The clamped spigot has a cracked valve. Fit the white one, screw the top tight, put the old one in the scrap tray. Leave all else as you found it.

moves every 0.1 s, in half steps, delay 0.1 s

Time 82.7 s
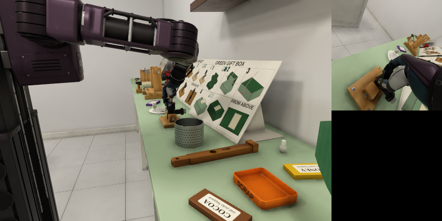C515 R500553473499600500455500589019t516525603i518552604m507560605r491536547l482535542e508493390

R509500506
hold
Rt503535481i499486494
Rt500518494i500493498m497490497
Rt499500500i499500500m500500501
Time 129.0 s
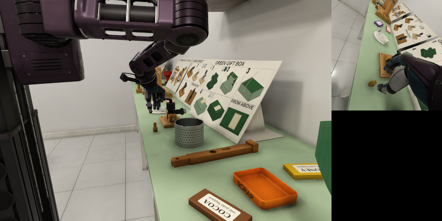C515 R485551449500600499537500593038t512514605i520565605m505564605r492534555l482533550e511484374

hold
R497516497t500505500i500496500m500495500
R498536495
R498554495t500505500i500496500m500495500
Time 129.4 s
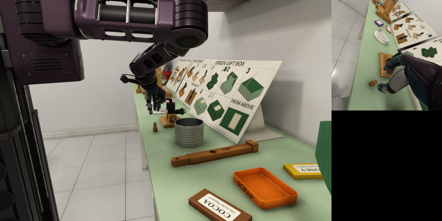C515 R485553448500600499537500593034t512516605i520563605m505562605r492534555l482533550e511485374

R498558499t500504500i500496501m500495500
R497550501t500504500i500496500
R497536501i500496500
R497518501t501511498i499495499m500495499
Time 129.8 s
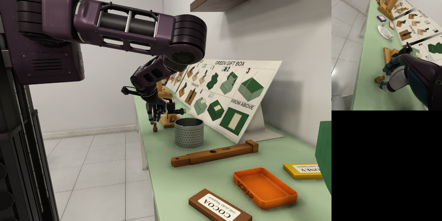C515 R485563448500600499537501593024t513521605i520558605m505557605r492534555l482533550e510493373

Rt500501500i499500500m500499500
Ri500500501m500501500
Ri501501501
Ri501500500
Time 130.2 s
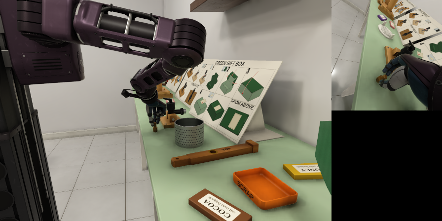C515 R485565448500600499537501593020t513524604i519557606m505556605r492534555l482533550e510495373

Rt500505500i500493499m500495500
Rm500495500
Ri500495500m500495500
Rt500505500i500496500m500495500
Rt500504500i500496500m500495500
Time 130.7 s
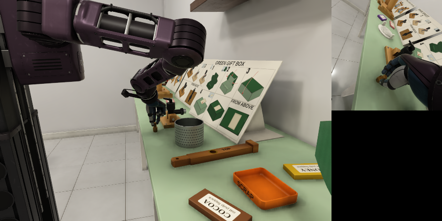C515 R485565448500600499537500593011t513527604i520550605m505552605r492534555l482533550e510495373

Rt500504500i500495500m500495500
Rt500499500i500495500m500500499
Ri500495500
Rt500504499i500499500m500497499
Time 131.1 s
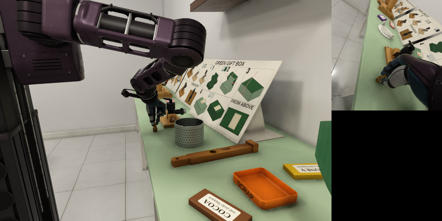C515 R485565448500600499537500593006t513529605i520546606m505549606r492534555l482533550e510495373

Rt500508498i499499499m500495499r500500499l500500499
R499488502r500500497l500500498e502486505
R499464502e507464505
R501440496t500505498l500500498
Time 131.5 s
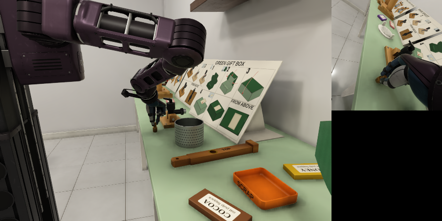C515 R485564448500600499537500593005t513529605i520545605m506549606r492534554l482533549e510495373

R505428487500498500500r500501498
R517430464500496500500t500505499l500501499
R530438435500492500500
R542448411498490499500t500506499i500498499m499495498l500501499
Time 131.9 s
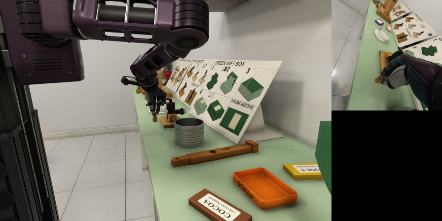C515 R486552445500600500536500593005t513529604i520545605m506549606r492535552l482533547e511484369

R548458396497488501500t500507498r500500499e471428372
R551466393497488501500l500500499e458432374
R552470391499488502500r500500499e443448372
R553474394500490500500e433474375
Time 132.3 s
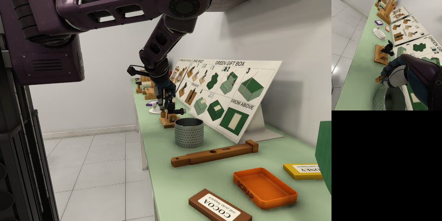C515 R496543426500600499529501596004t513530605i520545605m505548606r492535551l482534546e507471345

R556480395500492500500e427500385
R560486397e423522394
R564492398e425534408
R566498399498502499500t499506498m500494497r500500499l500500499e432542428
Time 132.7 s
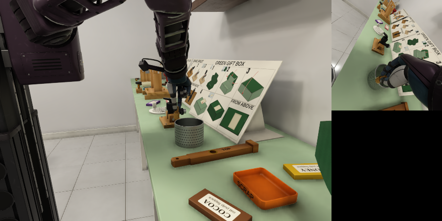C515 R507539405500600500524500597004t513530605i520545605m505548606r492535550l482534546e493469322

R570504399498506499500e440534444
R570508399498508499500e452524459
R571510401498508499500e465512473
R571510401498508499500e476508484
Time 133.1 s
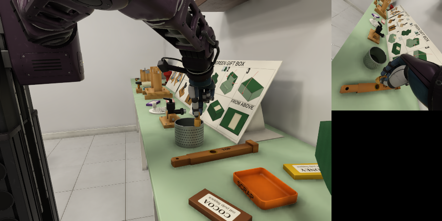C515 R520539385500600500527500596004t513530605i520545605m505548605r492535549l482534545e481476310

R571510403498508499500
R571510403498508499500
R571508401498508499500
R566508410498508499500
